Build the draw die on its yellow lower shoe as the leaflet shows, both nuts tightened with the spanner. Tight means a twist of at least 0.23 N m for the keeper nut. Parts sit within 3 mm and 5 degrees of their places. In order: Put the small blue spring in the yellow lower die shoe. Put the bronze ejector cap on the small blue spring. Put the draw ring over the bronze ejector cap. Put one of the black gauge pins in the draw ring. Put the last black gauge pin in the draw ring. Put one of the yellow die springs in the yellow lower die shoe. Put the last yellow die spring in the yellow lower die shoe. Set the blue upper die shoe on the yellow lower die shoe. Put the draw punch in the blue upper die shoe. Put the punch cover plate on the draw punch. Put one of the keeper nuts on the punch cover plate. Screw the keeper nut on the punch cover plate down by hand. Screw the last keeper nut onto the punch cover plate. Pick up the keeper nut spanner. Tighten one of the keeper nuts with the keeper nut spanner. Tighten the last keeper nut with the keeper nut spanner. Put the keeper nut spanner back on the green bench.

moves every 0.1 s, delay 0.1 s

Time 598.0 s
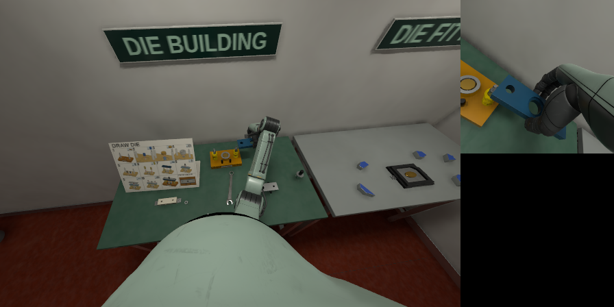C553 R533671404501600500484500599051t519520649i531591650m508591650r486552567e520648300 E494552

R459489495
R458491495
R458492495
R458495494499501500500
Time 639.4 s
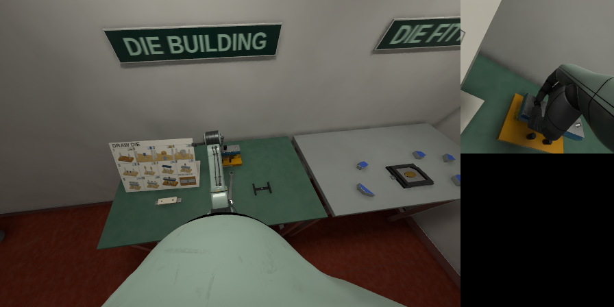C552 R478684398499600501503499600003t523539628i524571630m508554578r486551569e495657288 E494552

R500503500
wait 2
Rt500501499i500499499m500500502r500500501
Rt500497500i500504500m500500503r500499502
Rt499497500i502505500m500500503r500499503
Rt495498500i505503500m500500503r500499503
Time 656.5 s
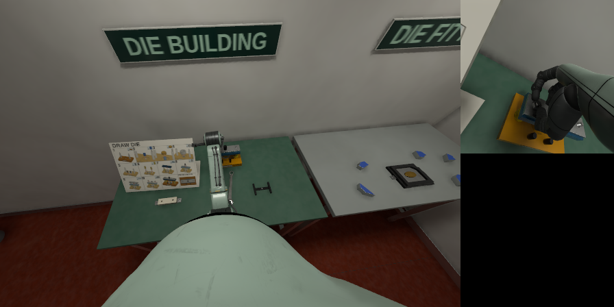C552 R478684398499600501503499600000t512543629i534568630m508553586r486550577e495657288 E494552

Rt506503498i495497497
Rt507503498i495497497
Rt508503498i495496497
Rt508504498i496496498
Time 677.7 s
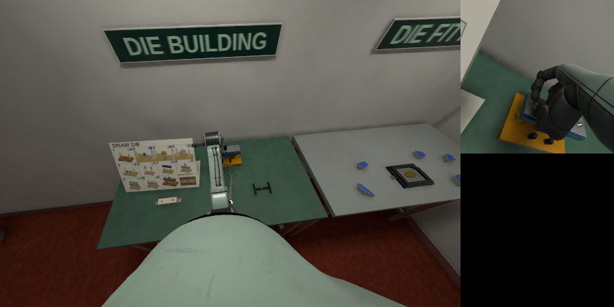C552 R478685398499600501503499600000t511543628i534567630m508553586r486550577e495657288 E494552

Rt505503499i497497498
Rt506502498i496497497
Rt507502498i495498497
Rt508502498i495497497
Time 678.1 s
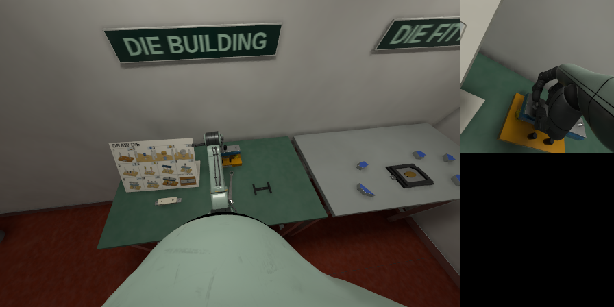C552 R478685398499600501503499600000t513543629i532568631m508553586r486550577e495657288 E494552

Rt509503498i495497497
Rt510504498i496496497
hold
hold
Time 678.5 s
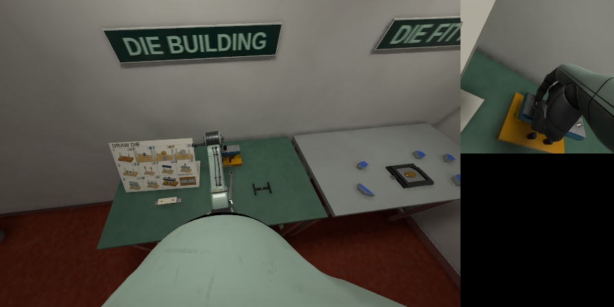C552 R479685398499600500503500600003t518540629i525571630m508553586r486550577e494657288 E494552

Rt505498499i499502500
Rt504497499i499505500
R498500500t502497500i500504500
Rt495499500i504502500
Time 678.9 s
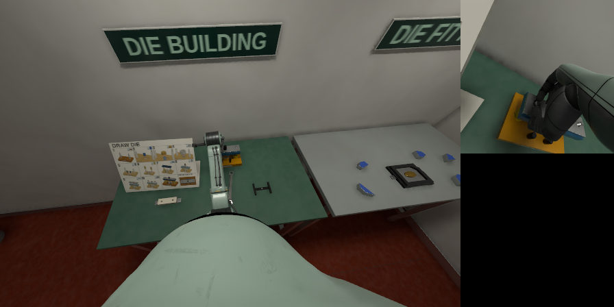C552 R478685398499600500503500600007t524537628i524574630m508553586r486550577e495657288 E494552

R500499500t489501500i509498500
Rt487503500i511495500
Rt491504500i508494500
Rt497505500i502494500
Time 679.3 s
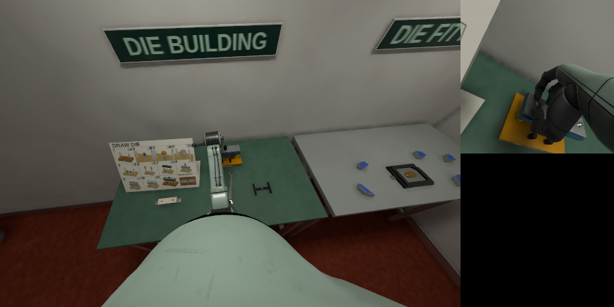C552 R478685398499600501503499600005t512538628i535572630m508553586r486550577e495657288 E494552

Rt503507499i498494498
Rt505507499i496494498
Rt505504499
Ri497497499
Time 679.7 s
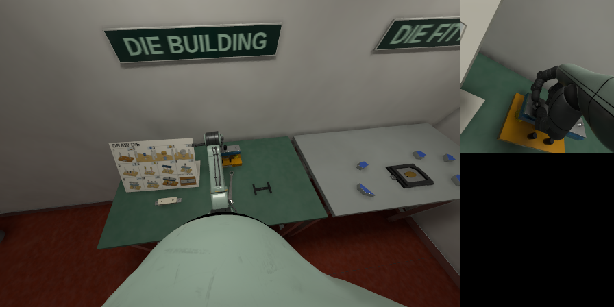C552 R478685398499600501503499600000t512543628i534567630m508553586r486550577e495657288 E494552

Rt505503499i496497498
Rt506502499i495498498
Rt508502498i495498497
Rt509502498i495497497
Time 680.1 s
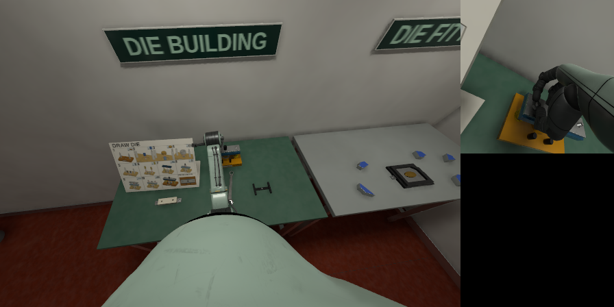C552 R478685398499600501503499600000t514542629i531569631m508553586r486550577e495657288 E494552

Rt509503497i495496497
Rt509504498
hold
Rt504500500i499501500
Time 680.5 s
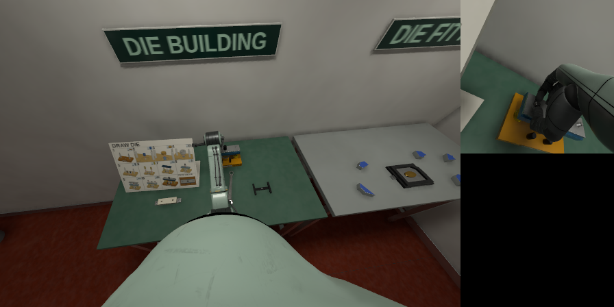C552 R478685398499600501503499600004t521539629i525571630m508553586r486550577e494657288 E494552

Rt503498500i499504500
Rt502497500
Rt497498500i502503500
Rt491500500i507500500
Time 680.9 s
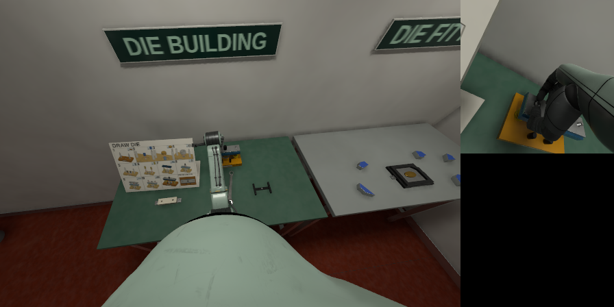C552 R478685398499600500503500600008t524537628i524574630m508553586r486550577e495657288 E494552

R500499500t487502500i511497500
Rt489504500i511495500
Rt495505499i505494499
Rt501506499i499494499
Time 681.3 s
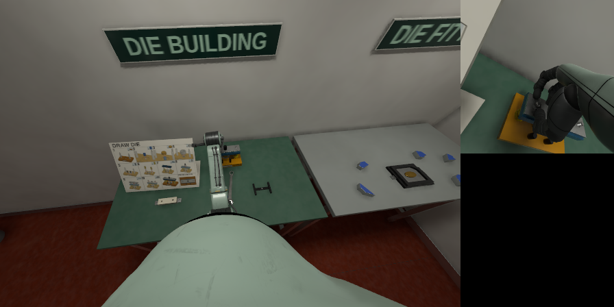C552 R478685398499600500503500600005t511538628i535572630m508553586r486550577e495657288 E494552

Rt505507499i496493498
Rt505505500i496495499
hold
Rt505503499i496497498
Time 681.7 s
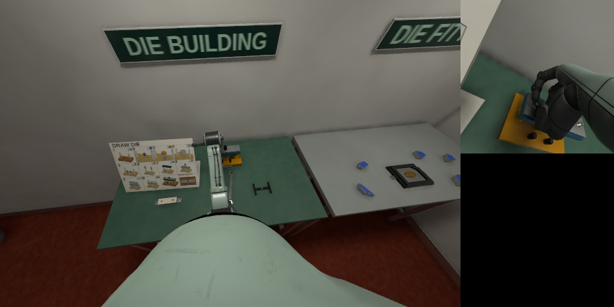C552 R478685398499600501503499600000t512543628i534567630m508553586r486550577e495657288 E494552

Rt506502498i496497498
Rt507502498i495498498
Rt508502498i495497498
Rt509503498i495497497
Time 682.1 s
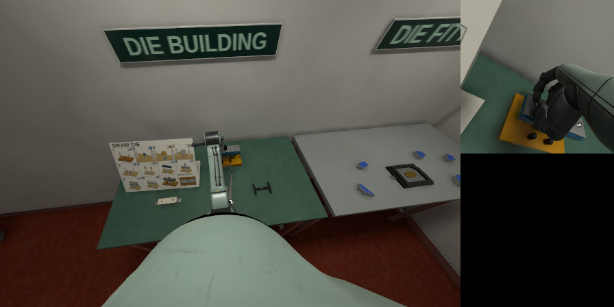C552 R478685398499600501503499600001t514541629i530570631m508553586r486550577e495657288 E494552

Rt509504498i496495497
Rt508504497i498495497
Rt506500499i499500499
Rt504498499i500503500
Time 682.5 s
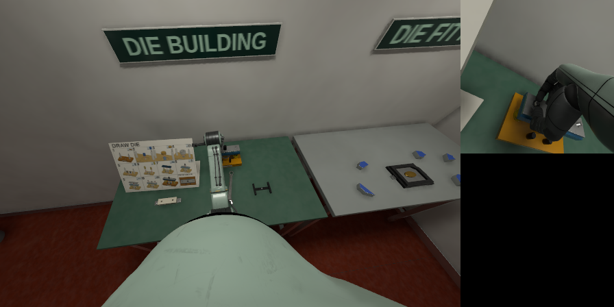C552 R478685398499600500503500600003t520539629i524571630m508553586r486550577e494657288 E494552

Rt503497500i499505500
Rt500498500i501503500
Rt493499500i505501500
Rt488501500i510497500
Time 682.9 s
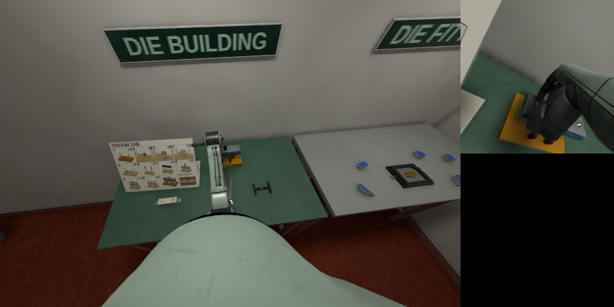C552 R478685398499600500503500600008t523537628i525575630m508553586r486550577e495657288 E494552

R500499500t487503500i511495500
Rt492504500i507495499
Rt498506500i501494499
Rt504507499i497493498
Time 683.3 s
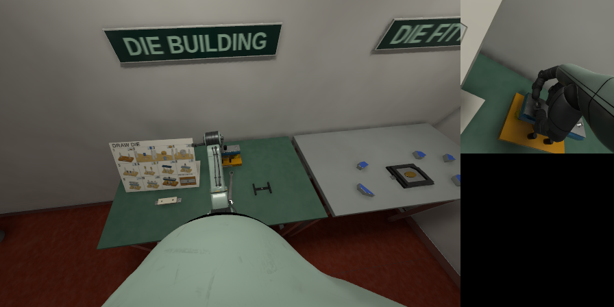C552 R478685398499600501503500600003t510539628i536571630m508553586r486550577e495657288 E494552

Rt505507499i495493499
Rt505504499i497496499
Rt505503499i497497499
Rt506502499i496498498
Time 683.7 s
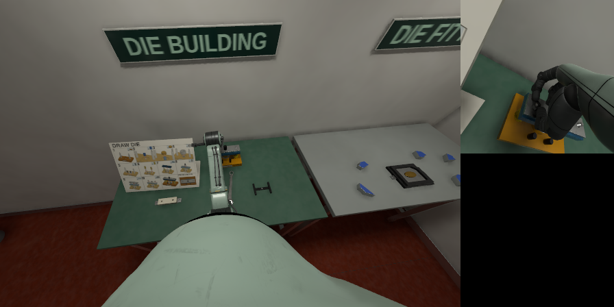C552 R478684398499600501503499600000t512543629i534567630m508553586r486550577e495657288 E494552

Rt507502498
Rt508502498i495498497
Rt508503498i495497497
Rt509504498i495496497
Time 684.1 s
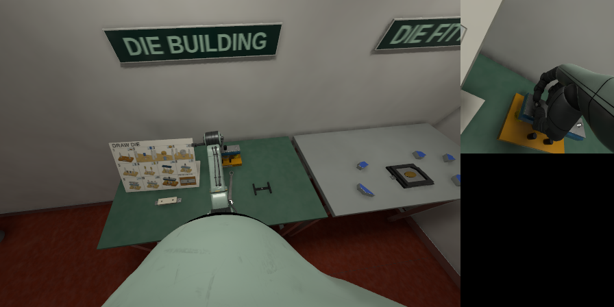C552 R478684398499600501503499600001t515541629i530570631m508553586r486550577e495657288 E494552

Rt508505497
R500500500
Rt504499499i499501499
Rt503498499i499504499
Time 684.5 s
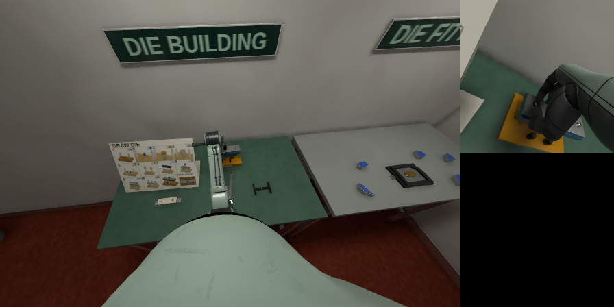C552 R478684398499600501503499600004t521539629i525571631m508553586r486550577e494657288 E494552

Rt501497500
Rt496498500i503503500
Rt490500500i508499500
Rt487503500i511496500
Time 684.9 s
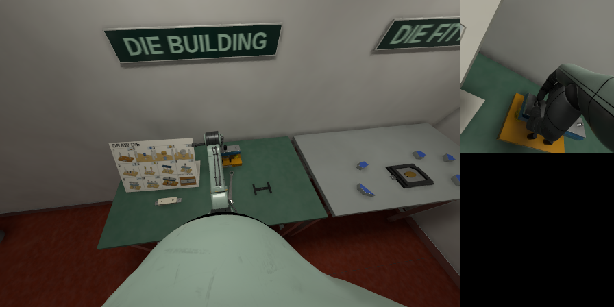C552 R478685398499600500503500600008t523537628i524575630m508553586r486550577e495657288 E494552

Rt490504500i509495500
Rt496505500i504495500
Rt502506499i499494499
Rt505507499i496493498
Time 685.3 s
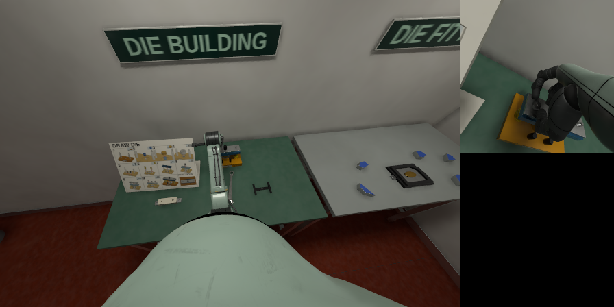C552 R478685398499600500503500600001t510541628i536569630m508553586r486550577e495657288 E494552

Rt505505500
Ri497497499
Rt505503499i496497499
R500501500t506502498i495498498
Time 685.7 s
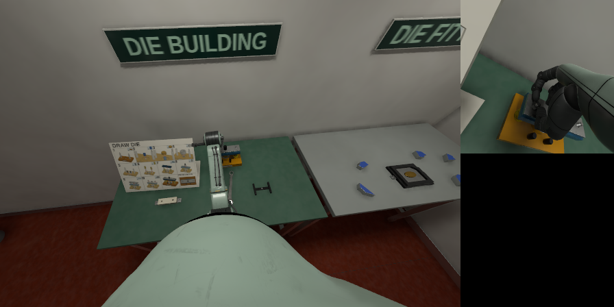C552 R478684398499600501503499600000t512543629i534567630m508553586r486550577e495657288 E494552

Rt508502498i495498498
Rt509502497i496497497
Rt509503498i496496497
Rt508504497i496496497
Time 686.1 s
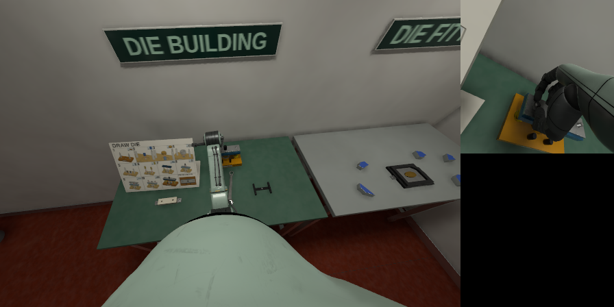C552 R478684398499600501503499600003t517540629i528571631m508553586r486550577e495657288 E494552

Rt508505498
Rt505505498
Rt503501499i500499499
Rt503498500i500503500
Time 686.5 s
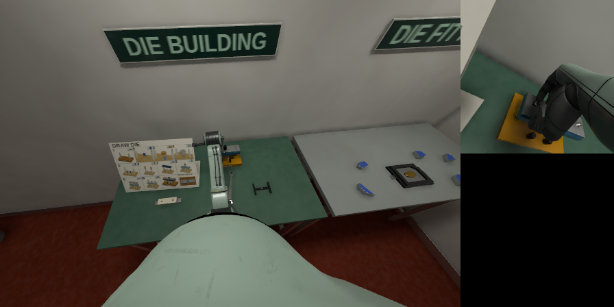C552 R479684399499600501503499600004t521539628i524571630m508553586r486550577e495657288 E494552

Rt503497500i500504500
Rt501497500
hold
Rt499499500
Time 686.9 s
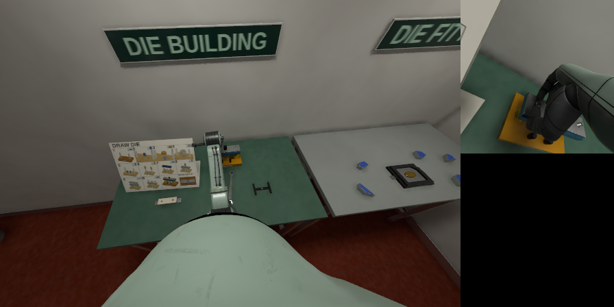C552 R478685398499600500503500600009t524536628i524575630m508553586r486550577e495657288 E494552

Rt499500500
hold
Ri499502500m500499503r500499502
Rm500499504r500499503
Rt499501500i500499500
Rt499504500i500495500
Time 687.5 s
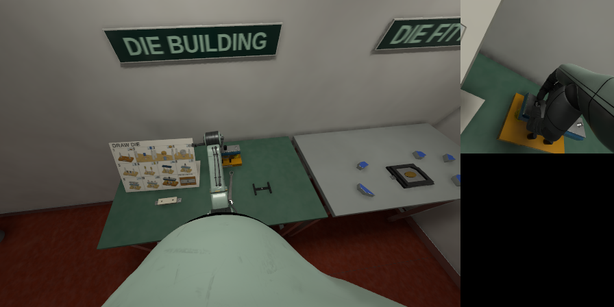C552 R478685398499600501503500600009t523536628i523577630m508552589r486549579e495657288 E494552

hold
Ri501495500
Rt500498500i500498500
Rt501501499i501497498m500500499r500500499
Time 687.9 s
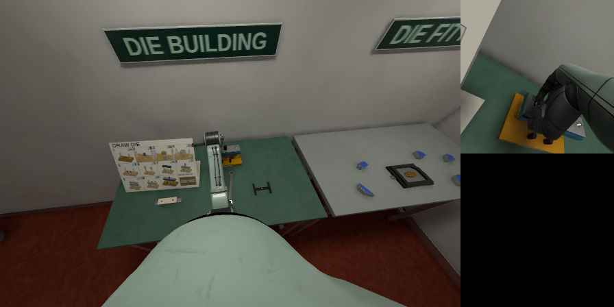C552 R478684398499600501503499600005t522538628i524571630m508552589r486549579e495657288 E494552

Rm500500498r500500498
Rt500503499i500497498m500500497r500500497
Ri500497499
Rt500503499m500500498
Rr500500499
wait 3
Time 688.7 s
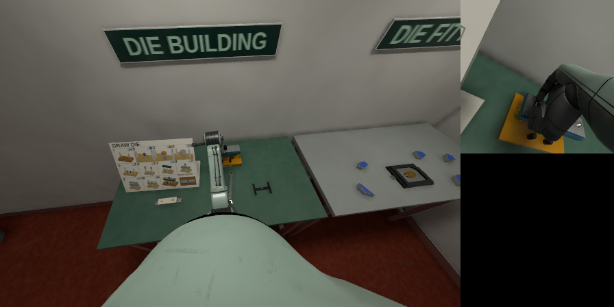C552 R478684398499600500503500600004t522538628i524571630m508552586r486549576e495657288 E494552

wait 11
R500500500
hold
hold
hold
hold
hold
hold
hold
R500500500500502500500
R500500500500504500500
R500500500500504500500
R500500500500504500500
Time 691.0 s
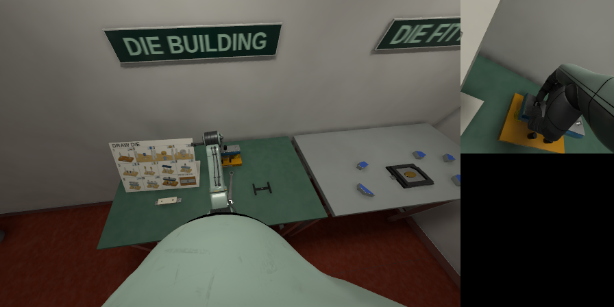C552 R478684398499600501507500600004t522538628i524571630m508552586r486549576e494657288 E494552

R500501500500504500500
R500501500500503499500
R500501499499503500500
R500501499499504500500
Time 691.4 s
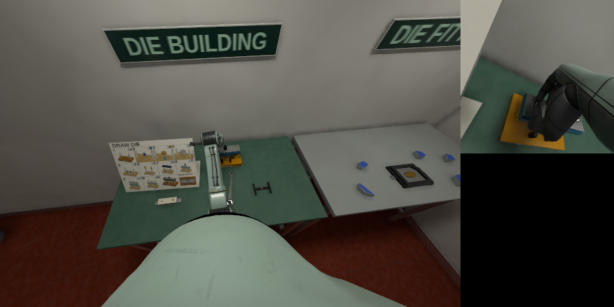C552 R478684398499600500513500599004t522539628i524571630m508552586r486549576e493657288 E494552

R500501500500504500500
R500501500500504500500
R500501500500504500500
R500501500500503500500
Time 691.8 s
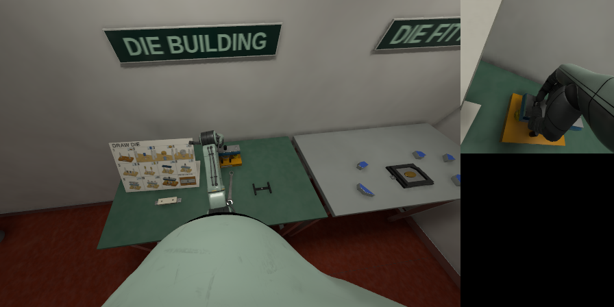C552 R478684398499600500518500598004t522538628i524571630m508552586r486549576e493657289 E494552

R499501499500504500500
R499501499500504500500
R500501500500503500500
R500501500500503499500
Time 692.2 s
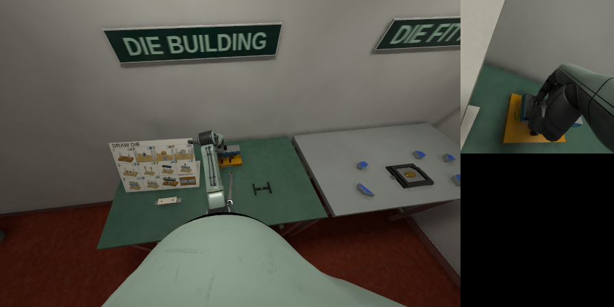C552 R478684398499600500524500597004t522539628i524571629m508552586r486549576e492657289 E494552

R500501500500504499500t501504499i500496499m500500499
R499501500500504500500t501505499r500500499
R499501500500504500500i501495499m500500499
R500501500500504500500t502506498i501494498m500500499
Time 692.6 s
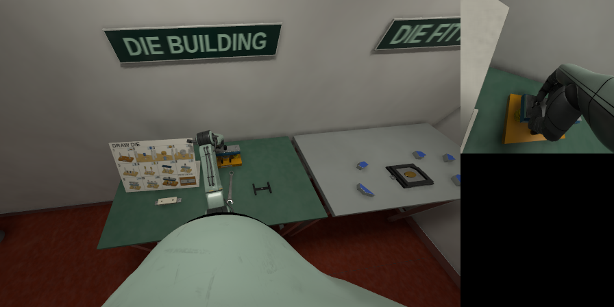C552 R478684398500600501530500595003t521539628i524570630m508552585r486549575e491657289 E494552

R500501500500504500500t502507497r500501499
R499501500499503500500t502508497i501493498m500500499
R499501500499503500500
R499502500500504500500t502509496i501492497m500500499r500500499
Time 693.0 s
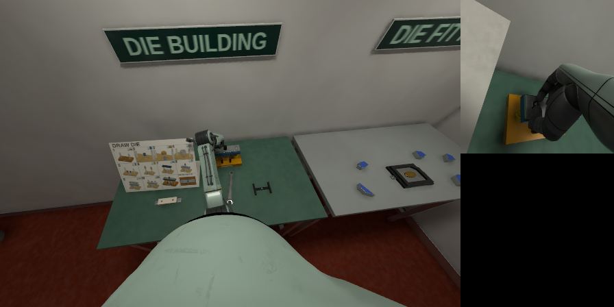C552 R478684398499600500535500594003t521539629i524570630m508552584r486550574e490656290 E494552

R499502499500504500500
R499502500500503500500t503511495i502492496m500500498r500500498
R499502500500503500500
Rt503512494i502490495
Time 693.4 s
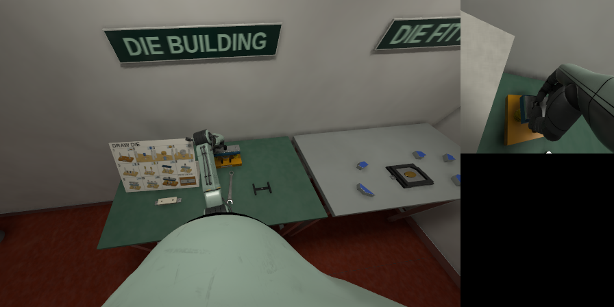C552 R478684398499600501540500592003t521539629i525570630m508552582r486550573e490656290 E494552

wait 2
Rt502507497i501494497
Rt500501500i500499500
Rt500499500i500501500
hold
Rt500498500i500501500
Rt500498500i500502500
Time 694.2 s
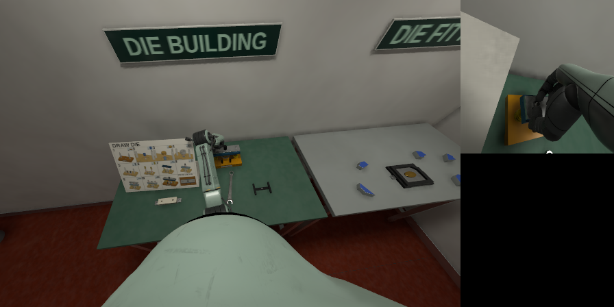C552 R478684398499600500541500591004t521538629i525571630m508552582r486550572e490656290 E494552

Rt501495500i500505500
Rt501492502i499511500m500500504r500499503
Rt501492500i498511500m500500506r500499505
Rt500496500i498507500m500500506r500499506
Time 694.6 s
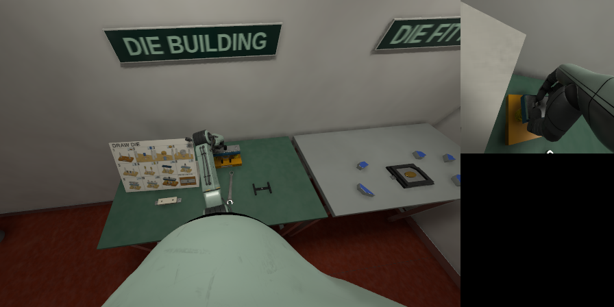C552 R478685398499600500541500591014t522532629i524579630m508552584r487549574e490656290 E494552

Rt500499499m500500504
Rr500500502
Rr500500501
Rr500500501
hold
Rm500500501
hold
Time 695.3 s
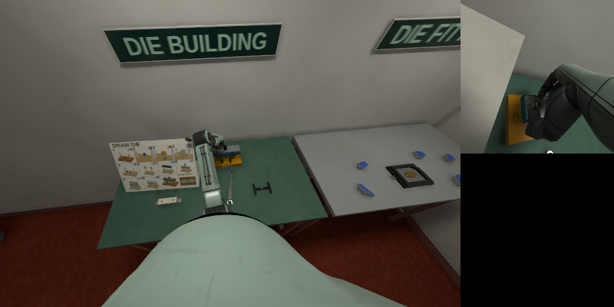C552 R478684398499600500541500591019t522530629i523583630m508552590r487548580e490656290 E494552

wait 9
R500500500500493500500
R500500500500486500500
R501499500500484500500
R501499500500484500500
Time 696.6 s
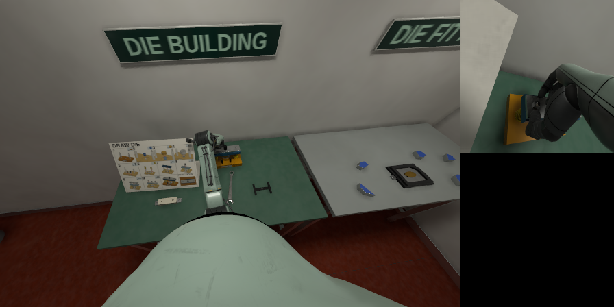C552 R478684398500600500528500596019t522530629i523583630m508552590r487548580e492657289 E494552

R500500501500484500500
R500501501500484500500
R500500500500484500500
R500500500500485501500
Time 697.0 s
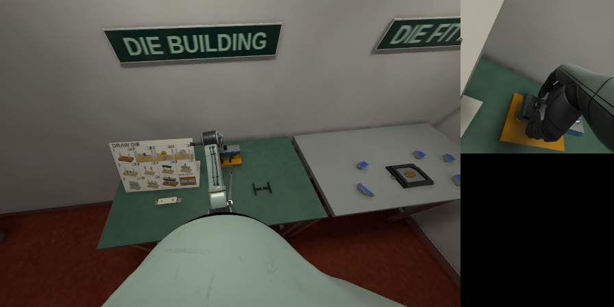C552 R478684398500600500503500600019t522530629i523583630m508552590r487548580e495657288 E494552

R500500500500485501500
R500500501500484500500
R500500501500484500500
R500500500500486501500
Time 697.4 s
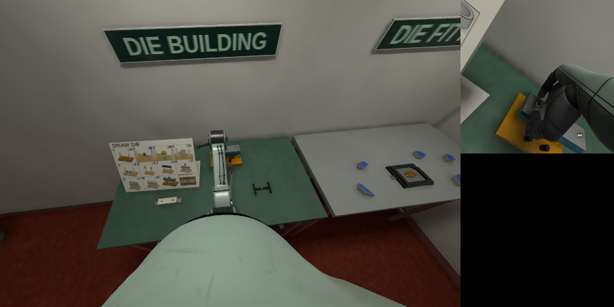C552 R478684399500600500479500598019t522530629i523583630m508552590r487548580e497656290 E494552

R500500500500491501500
hold
hold
Rt500502500i500499500
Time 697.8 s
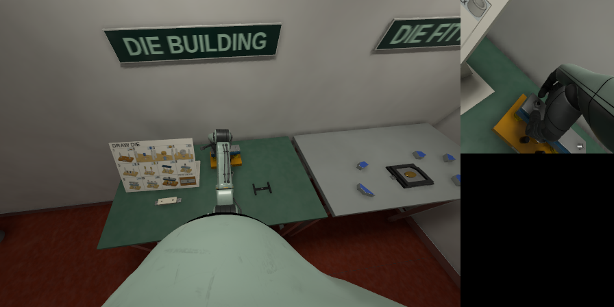C552 R478684399499600500468500595019t522530629i523583630m508552590r487548580e498656291 E494552

Rt500505500i500495500
hold
Ri500495500
Ri500495500
Rt500501500i500495500
